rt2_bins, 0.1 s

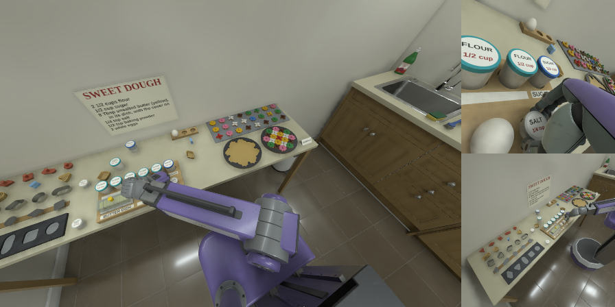R 509 296 45, 0 0 -100, 66 -75 0, 35, tips 15 18 122, 24 68 123, 6 68 123, -8 29 68, -17 31 61. Base. Camera 21 139 811, 53 -27 -80, -45 -89 0

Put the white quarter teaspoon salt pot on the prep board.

0 128 128 128 128 128 128 199 128 127 129 128 128 128 128 129 129 128 128 129 128 128 128 128 128 128
